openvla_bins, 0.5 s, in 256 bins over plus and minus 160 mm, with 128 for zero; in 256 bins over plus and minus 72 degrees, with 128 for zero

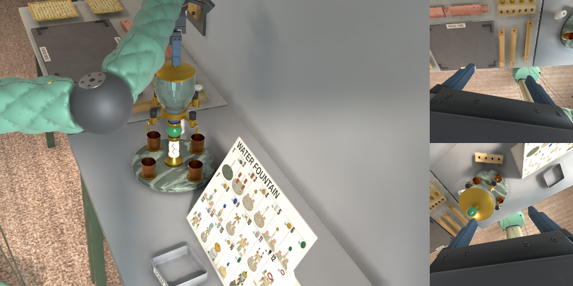R -105 -244 1579, -5 81 58, 11 58 -81, 110. L -391 -606 2023, -5 81 58, 11 58 -81, 110. Base. Camera 1185, 5 -81 -58

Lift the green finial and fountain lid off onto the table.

128 129 126 128 128 128 255 128 128 125 128 128 128 255 140 163 128
